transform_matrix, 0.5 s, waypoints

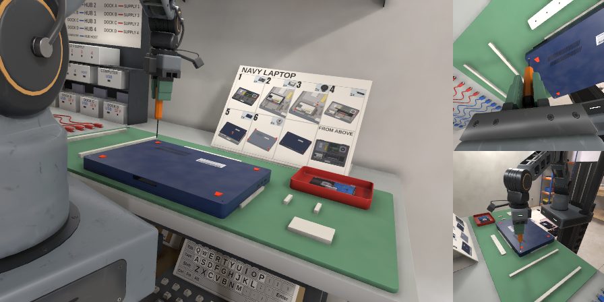R 535 323 162, 1 0 -100, -20 -98 0, 18. Base. Camera -10 -317 257, 78 57 -27, 61 -78 12
matrix: 0.980 -0.198 0.005 0.535 -0.198 -0.980 0.002 0.323 0.005 -0.003 -1.000 0.162; gripper: 0.018
base: 0.000 0.000 0.000

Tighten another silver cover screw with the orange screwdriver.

matrix: 0.940 0.341 0.002 0.534 0.341 -0.940 0.002 0.326 0.002 -0.002 -1.000 0.162; gripper: 0.009
